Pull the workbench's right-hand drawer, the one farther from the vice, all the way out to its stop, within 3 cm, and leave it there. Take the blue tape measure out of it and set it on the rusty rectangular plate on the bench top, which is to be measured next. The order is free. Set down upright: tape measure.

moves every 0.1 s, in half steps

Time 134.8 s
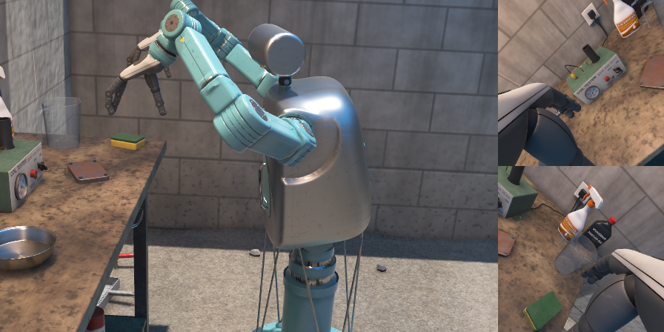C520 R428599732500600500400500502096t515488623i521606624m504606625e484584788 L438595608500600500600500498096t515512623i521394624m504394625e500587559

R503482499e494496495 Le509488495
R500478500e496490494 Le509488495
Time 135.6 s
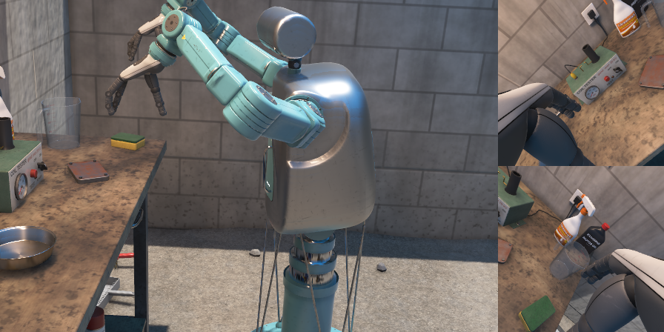C520 R428586732500600500400500502096t515488623i521606624m504606625e483577785 L438595608500600500600500498096t515512623i521394624m504394625e505579557

R500458500e504466491 Le516470494
R502456501e504466491 Le513472495
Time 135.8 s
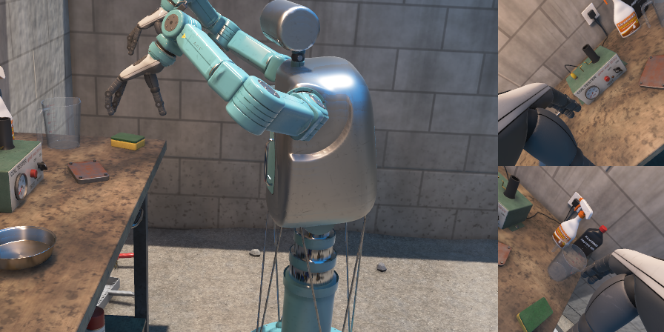C520 R429581732500600500400500502096t515488623i521606624m504606625e484573784 L438595608500600500600500498096t515512623i521394624m504394625e506576556

R500456500e504464491 Le513472495
R498454499e504462491 Le513470495
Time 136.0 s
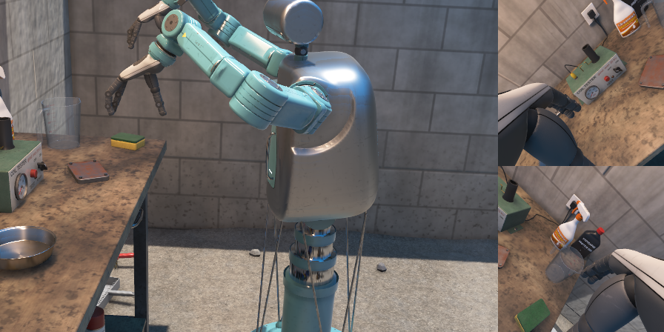C520 R429577732500600500400500502096t515488623i521606624m504606625e484569783 L438596608500600500600500498096t515512623i521394624m504394625e508573556

R500454500e504464491 Le513468495
R500454500e504462491 L500500500e512466497
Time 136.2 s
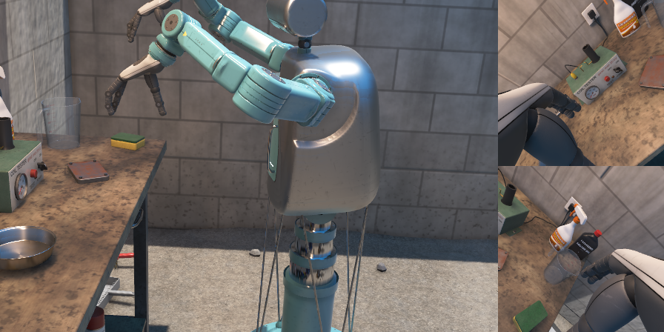C520 R429572732500600500400500502096t515488623i521606624m504606625e485565782 L438596608500600500600500498096t515512623i521394624m504394625e509570555

R498456499e504462491 Le511468496
R498456499e504464491 L500500500e511468496
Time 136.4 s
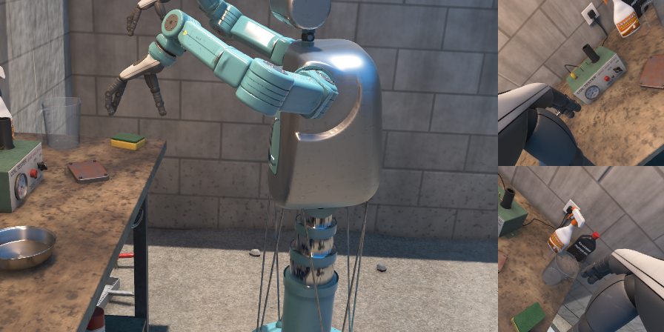C520 R428567732500600500400500502096t515488623i521606624m504606625e485561781 L438595608500600500600500497096t515512623i521394624m504394625e510566555

R500456500e503464493 Le510466498
R500460500e503466493 Le510468498
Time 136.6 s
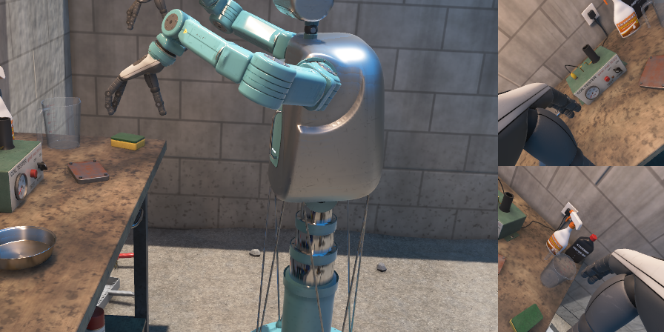C520 R428562732500600500400500502096t515488623i521606624m504606625e485557780 L438595608500600500600500498096t515512623i521394624m504394625e511563555

R498464499e503470493 Le507470499
R497466501e502472492 L500500500e504474500
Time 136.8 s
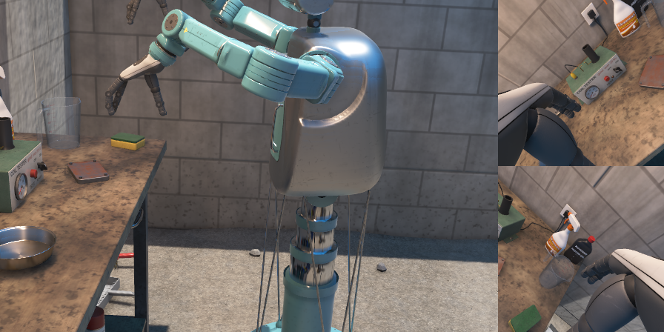C520 R428559732500600500400500502096t515488623i521606624m504606625e486554779 L438596608500600500600500498096t515512623i521394624m504394625e512559555

R500468500e501476494 Le504476500
R500472500e501480494 Le504478500
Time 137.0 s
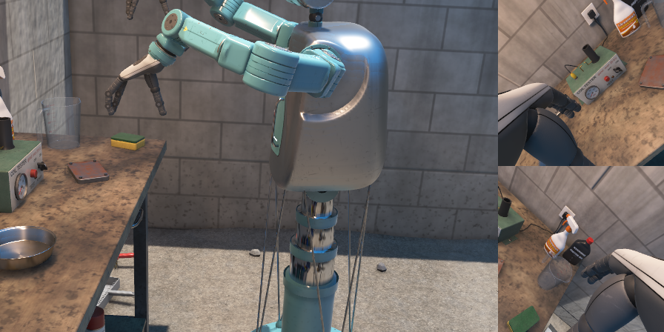C520 R428555732500600500400500502096t515488623i521606624m504606625e486551778 L438595608500600500600500498096t515512623i521394624m504394625e513557555

R500476500e499482493 Le504480500
R498480499e499486493 Le503484499
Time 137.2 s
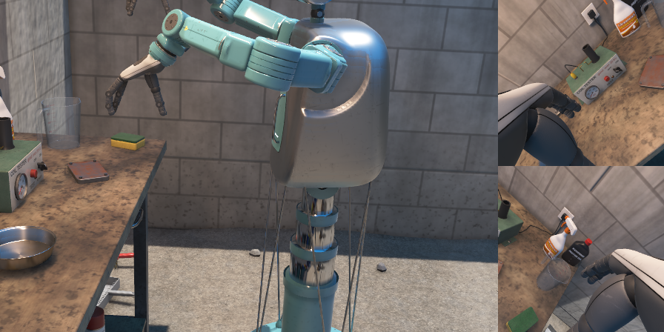C520 R428553732500600500400500502096t515488623i521606624m504606625e486550778 L438595608500600500600500498096t515512623i521394624m504394625e513555555

R498482499e497488492 L500498500
R500488500e498494495
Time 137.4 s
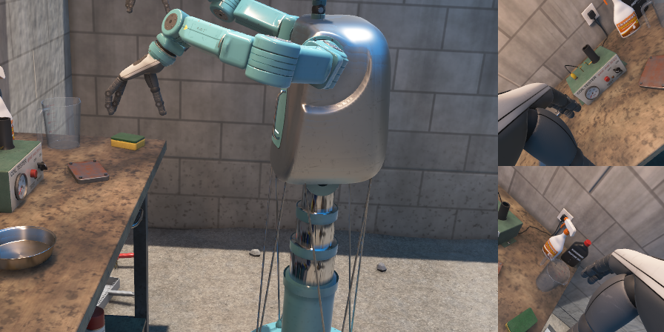C520 R428551732500600500400500502096t515488623i521606624m504606625e485548777 L438595609500600500600500497096t515512623i521394624m504394625e513553555

R500494500e496500494
Re497504497 L498498499
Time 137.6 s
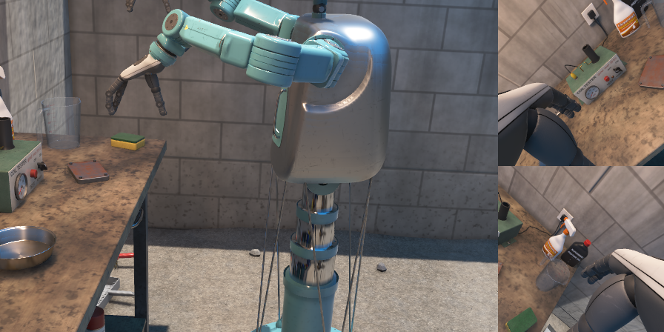C520 R428550732500600500400500502096t515488623i521606624m504606625e485548776 L439595608500600500600500498096t515512623i521394624m504394625e513553554

hold
R502498501
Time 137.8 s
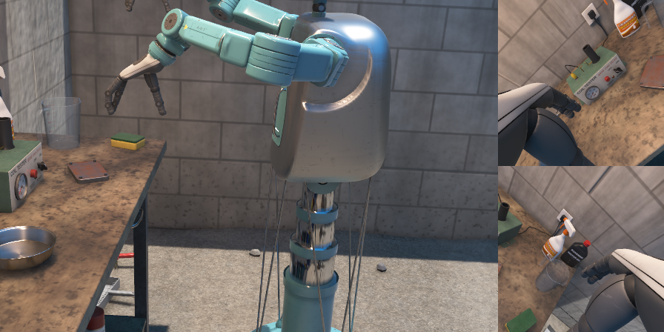C520 R428550732500600500400500502096t515488623i521606624m504606625e485548776 L438595608500600500600500498096t515512623i521394624m504394625e514553554

hold
hold
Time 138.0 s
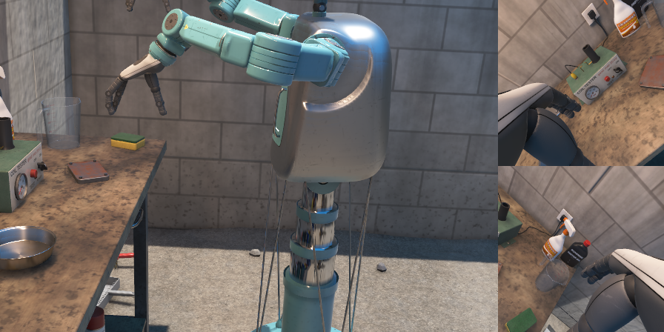C520 R428550732500600500400500502096t515488623i521606624m504606625e485549776 L438595608500600500600500498096t515512623i521394624m504394625e514553554

hold
L502506505496506500500t500495501i500505501m500506500
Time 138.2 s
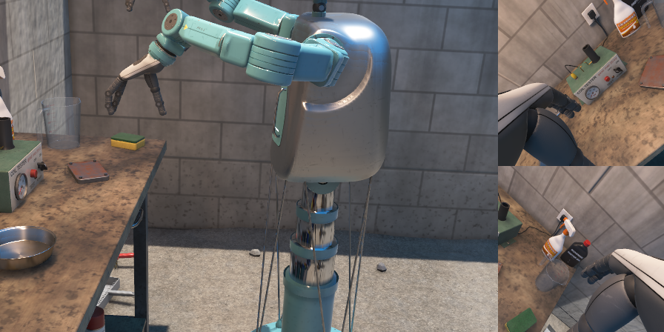C520 R428550732500600500400500502096t515488623i521606624m504606625e485549776 L438595608500600500600500498096t515512623i521394624m504394625e514553554

L506516511491512500500t500489501i500511501m500511500
L508528517487518500500t500489501i500512501m500512500
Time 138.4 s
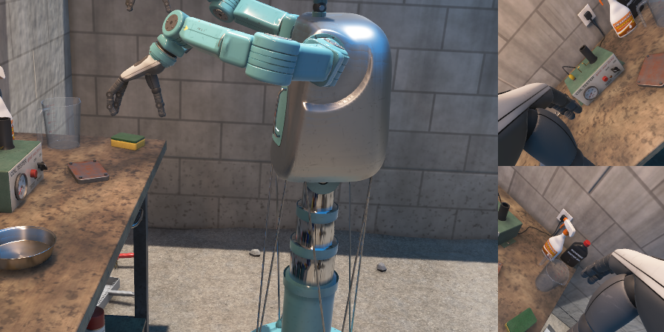C520 R428550732500600500400500502096t515488623i521606624m504606625e485548776 L439597609500600497600500494092t515507624i521400626m504399625e513553555

L509536519482522501500t500487500i500512500m500512500
L510540522479526501500t500488500i500511500m500512500
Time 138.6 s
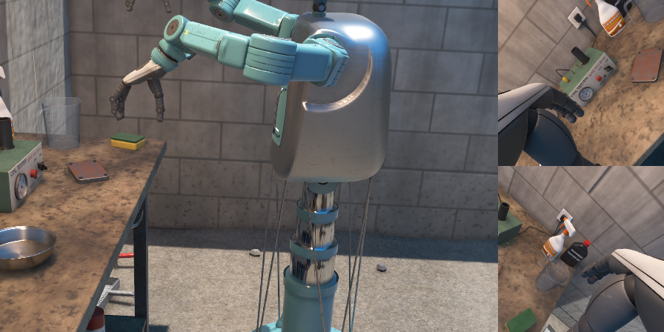C520 R428550732500600500400500502096t515488623i521606624m504606625e485548776 L440600611499600491599499486077t515499624i521408626m504407625e511553555

L512544526478530501500t500488500i500511500m500512500
L512546526476532500500t500487500i500511500m500512500
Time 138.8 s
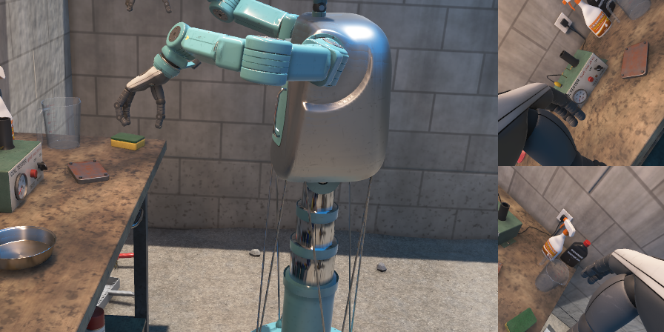C520 R428550732500600500400500502096t515488623i521606624m504606625e485548776 L441605613498599483597498476061t515492624i521415626m504415625e509554557

L512546526476532500500t500489500i500511500m500512500
L512546526478532501500t500499500i500501500m500501500
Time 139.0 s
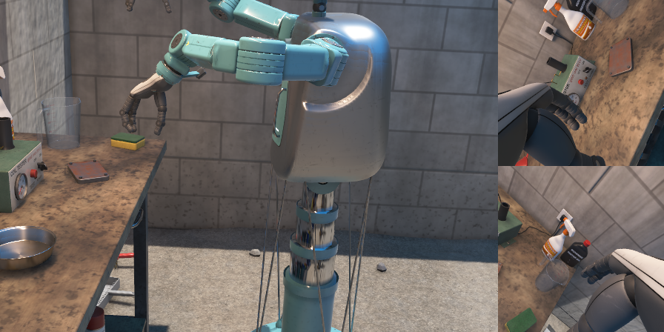C520 R428550732500600500400500502096t515488623i521606624m504606625e485548776 L442610616495597475593495465047t515484624i521422626m504422625e507555558

L514546526477532502500t500491499i500507499m500503499e474504519
L513546524475530502500t499500500i500503500m500503500e474498519
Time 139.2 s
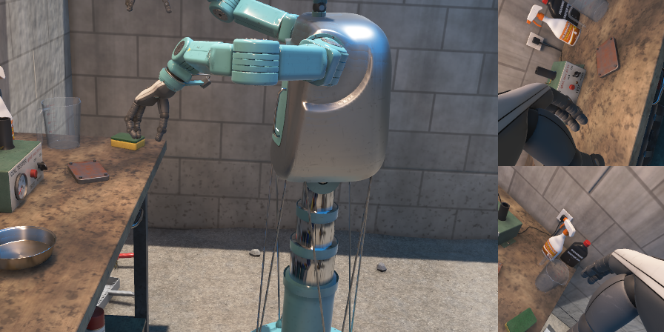C520 R428550732500600500400500502096t515488623i521606624m504606625e485548776 L443615618491594467589492455045t515483624i521423625m504422625e504555560

R500500500 L513546524476530500500t500497500i500504500m500505500
L512546526478530501500t501492499i500505499m500502500
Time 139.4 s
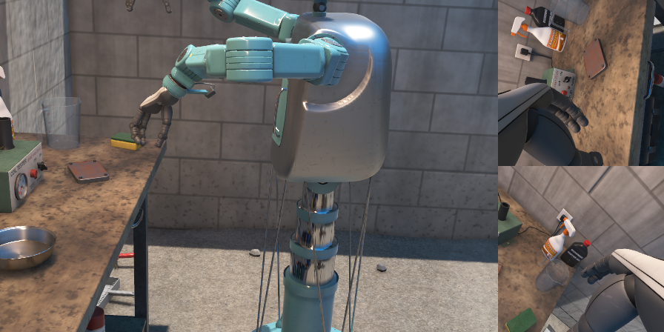C520 R428550732500600500400500502096t515488623i521606624m504606625e485549776 L444619620487591460583488446039t515481624i521427625m504426625e501555562

L512546526478532501500t502476494i500515496m500507498
L513546524476532500500t500498500i500502500m500501500
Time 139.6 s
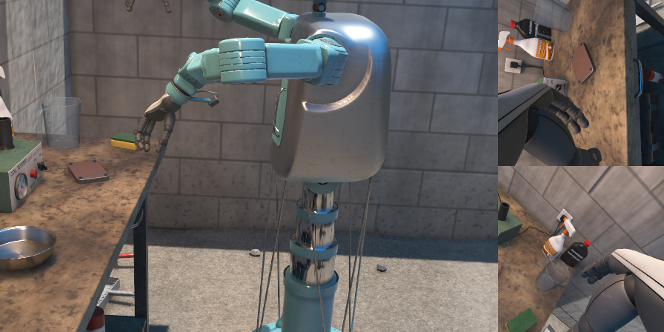C520 R428550732500600500400500502096t515488623i521606624m504606625e485548776 L445624623482587454577483438026t516472623i521433624m504428625e498557564

L514544522476530500500t499507501i500495501
L514544522478530501500
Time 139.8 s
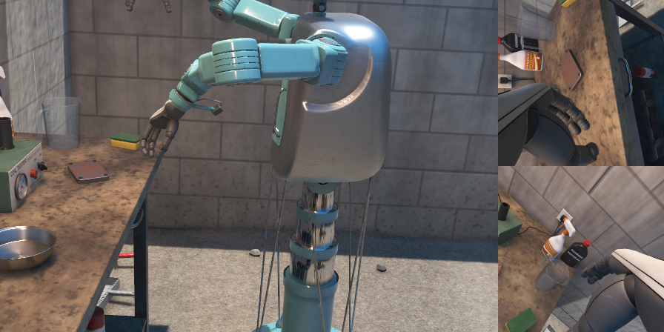C520 R428550732500600500400500502096t515488623i521606624m504606625e485548776 L447629625477583449569477432027t515472623i521432625m504429625e495558567

L513546524478532501500
L513546524478532501500
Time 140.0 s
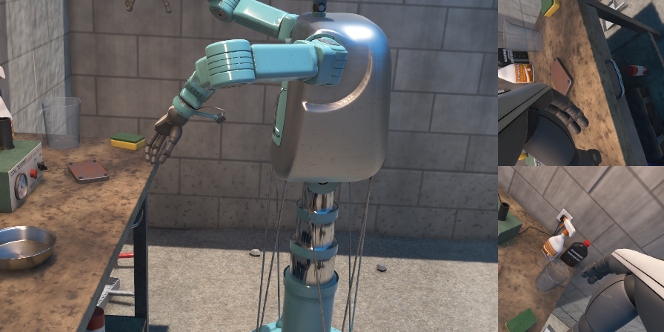C520 R428550732500600500400500502096t515488623i521606624m504606625e485548776 L448633627471578445561472426035t515478624i521428625m504428625e492560570

L514544522475530502500e467510538
L514544522475530502500
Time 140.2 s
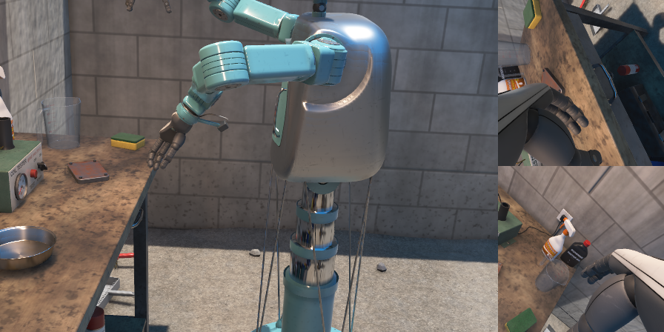C520 R428550732500600500400500502096t515488623i521606624m504606625e485548776 L449638629464573442553465423035t515478624i521428625m504428625e488561574

L514544522478532501500
L513544519478532501500
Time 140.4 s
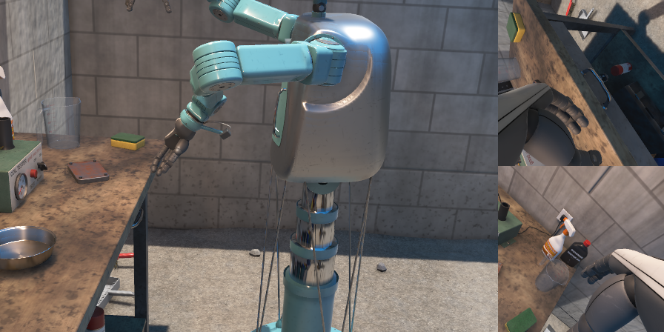C520 R428550732500600500400500502096t515488623i521606624m504606625e485549776 L450642632457568441544459420035t515478624i521428625m504428625e485563578

L513544519476532500500e479528532
L512544521476530500500e481538531
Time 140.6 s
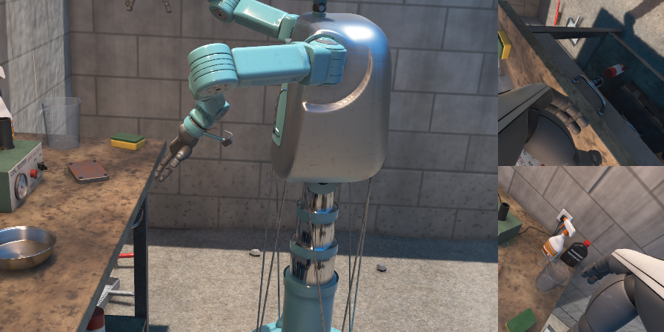C520 R428550732500600500400500502096t515488623i521606624m504606625e485548776 L451647634450563440535451420035t515478624i521428625m504428625e483565582

L512544521478530501500e488548525
L513542519478530501500e491548524
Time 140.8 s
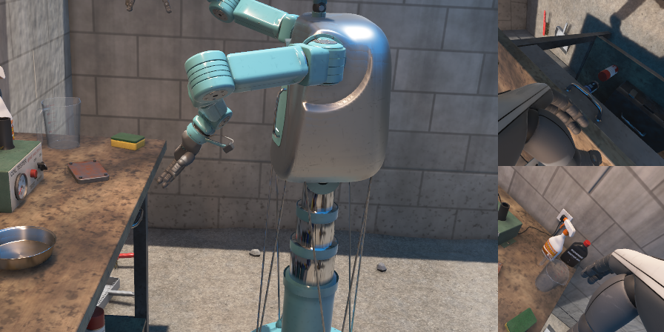C520 R428550732500600500400500502096t515488623i521606624m504606625e485548776 L452651636443558441526445421035t515478624i521428625m504428625e481570585

L514542517478532501500e491540529
L514542517475532502500e494544528
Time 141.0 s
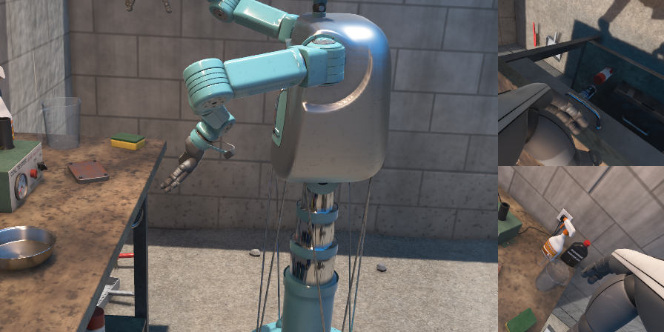C520 R428550732500600500400500502096t515488623i521606624m504606625e485549776 L453655638437553443517438423035t515478624i521428625m504428625e480575587

L509542518475532502500e496544527
L508540517478530501500e501544521
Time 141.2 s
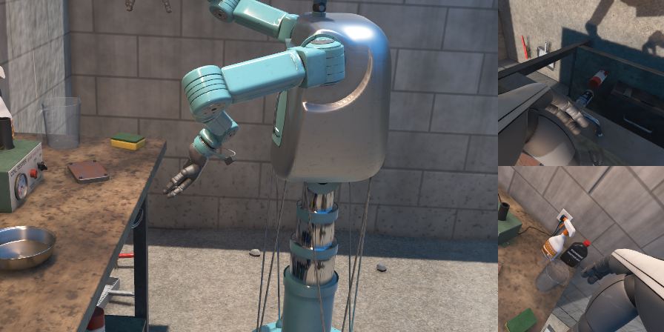C520 R428550732500600500400500502096t515488623i521606624m504606625e485548776 L454660640430547446509431428035t515478624i521428625m504428625e480580590

L506540516478530501500e501540521
L503540517476532500500e504542520
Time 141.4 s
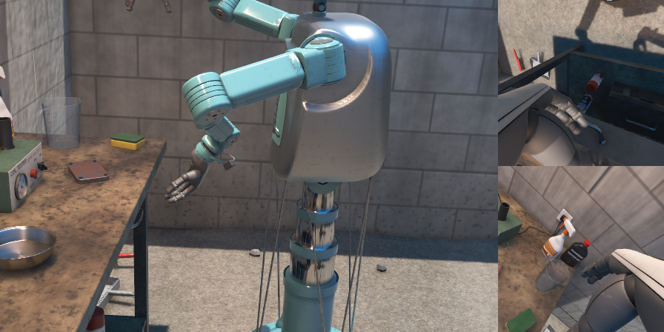C520 R428550732500600500400500502096t515488623i521606624m504606625e485548776 L454664642424543450502426433035t515478624i521428625m504428625e480584592

L501540516476532500500e504540520
L499538517478532501500e508540517
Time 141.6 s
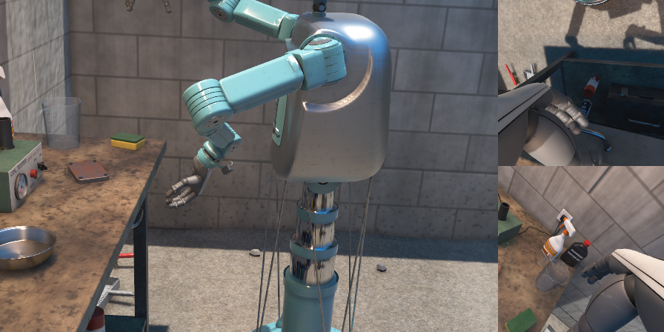C520 R428550732500600500400500502096t515488623i521606624m504606625e485548776 L454668644419538456494420440035t515478624i521428625m504428625e480588594

L500538515478530501500e504532520
L498536514478530501500e503528521
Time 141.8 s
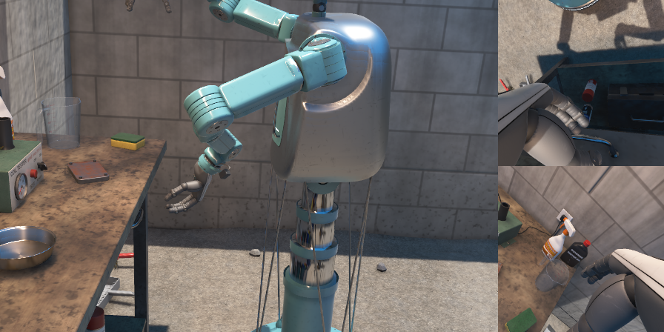C520 R428550732500600500400500502096t515488623i521606624m504606625e485548776 L454671646414535462488415448035t515478624i521428625m504428625e481592596

L495536515476532500500e507530519
L491536514476532500500e508528517
